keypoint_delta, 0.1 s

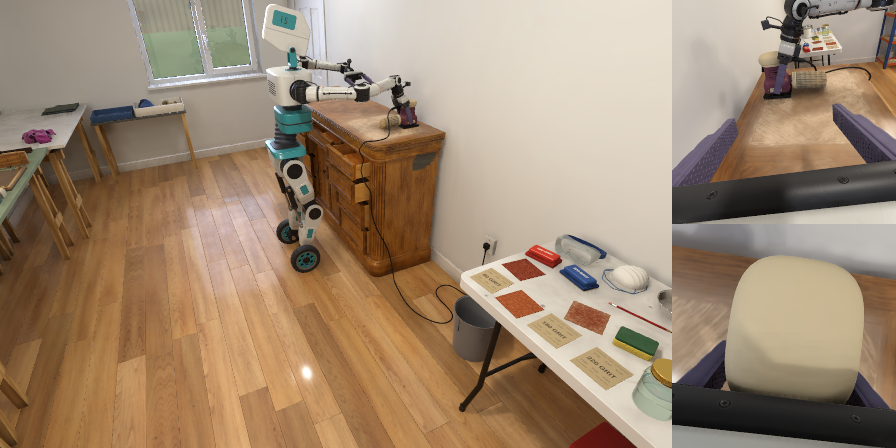R 406 692 2359, 34 93 15, 39 0 -92, 98. L 170 545 2698, 50 31 -81, -85 1 -52, 128. Base. Camera 1669, -2 52 86, 100 4 0

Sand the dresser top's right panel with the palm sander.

R511525477498502488489501505 L504502499499499501499500501
